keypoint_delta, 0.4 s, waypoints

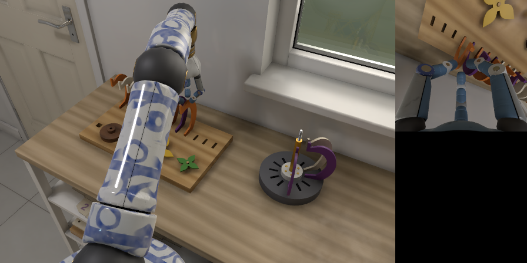R -45 660 866, 1 100 1, -85 0 52, 19, tips 0 -16 146, 16 9 146, -15 9 147. Base. Camera 816, -1 68 73, 100 2 0

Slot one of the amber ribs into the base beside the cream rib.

R500512499489499507511499494t500507500i494497500m506496500 B500500500
